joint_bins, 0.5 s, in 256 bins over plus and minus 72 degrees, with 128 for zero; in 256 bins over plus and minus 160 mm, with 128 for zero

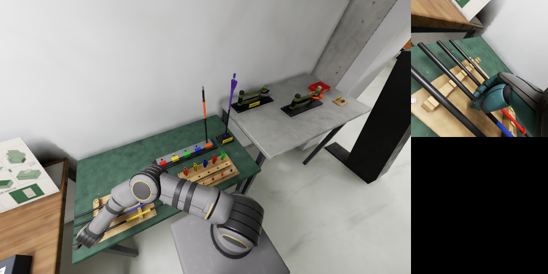R joints -40 78 40 73 80 -60 -60, 361 448 27, 0 0 -100, 100 1 0, 5, tips 13 30 105, 18 48 104, 3 48 103. Torso joints 588. Base. Camera 9 127 825, 59 -28 -76, -43 -90 0

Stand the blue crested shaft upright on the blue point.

133 115 133 140 132 126 123 0 128 129 128 128 128 128 128 128 128 128 128 128 128
